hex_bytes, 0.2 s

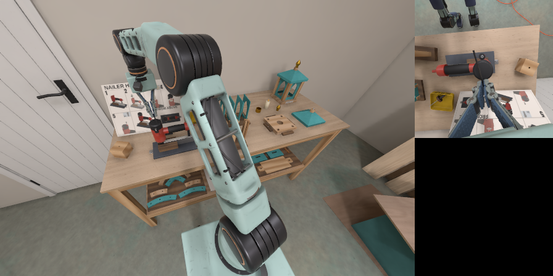R -256 388 536, 0 100 0, -89 0 -46, 3. Base. Camera 618, 0 72 69, 100 0 0

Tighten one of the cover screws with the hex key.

7FB7EB8057FE7FB25BFFE800800800
